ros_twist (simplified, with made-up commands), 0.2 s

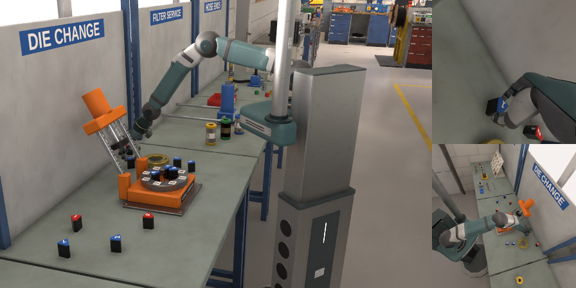R 514 474 44, 10 -15 -98, 51 85 -8, 16, tips 15 25 124, 16 67 125, 7 44 66. Base. Camera -1109 1047 754, 80 -49 -35, -51 -86 3

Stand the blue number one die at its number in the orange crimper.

twist: {linear: {x: 0.004, y: -0.001, z: 0.000}, angular: {x: 0.40, y: 0.51, z: -1.08}}
gripper: {position: 0.001}
thumb: {thumb_x: 0.000, thumb_y: 0.000, thumb_z: 0.000}
index: {index_x: 0.000, index_y: 0.000, index_z: 0.000}
middle: {middle_x: 0.000, middle_y: 0.000, middle_z: 0.000}
cmd_vel: {linear: {x: 0.000, y: 0.000}, angular: {z: 0.00}}
